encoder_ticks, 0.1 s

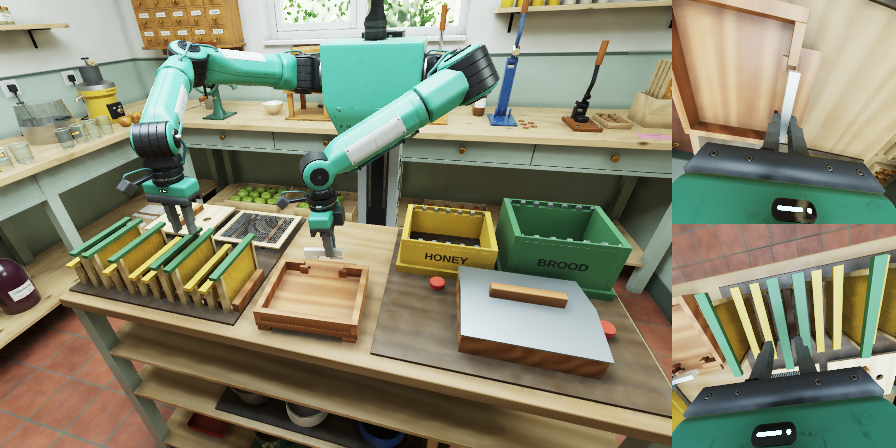R joints 104 34 -123 66 -69 73 26, 739 -320 183, 0 0 -100, 0 -100 0, 30. L joints 99 5 -122 75 -74 68 -22, 641 4 103, 0 10 -100, -100 -8 0, 11. Torso joints 662. Camera 1273 218 587, -81 -25 -52, -28 96 -4
3233,2430,654,2800,1267,2879,2346,30,3177,2110,658,2903,1205,2821,1801,11,662

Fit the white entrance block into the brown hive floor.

3233,2430,654,2800,1267,2879,2346,30,3169,2108,655,2899,1200,2815,1802,0,662
